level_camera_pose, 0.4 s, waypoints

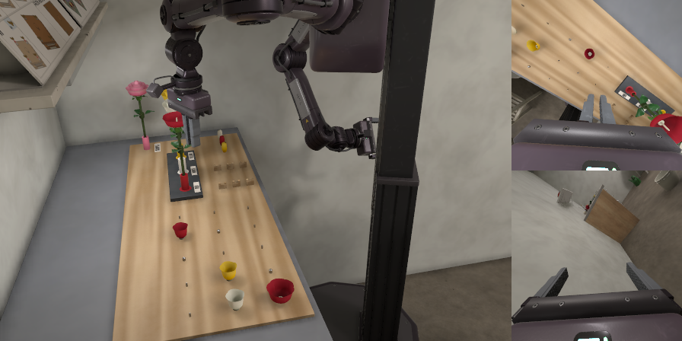R 431 668 1491, 91 18 37, 9 79 -60, 110. L -164 441 1010, 0 100 0, -66 -1 75, 10. Base. Camera 1552, -2 46 89, 100 4 0
R608667623591518537509579440110 L459610502500600500434499575010 B500500500

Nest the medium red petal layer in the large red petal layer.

L472624471500600500434500575010
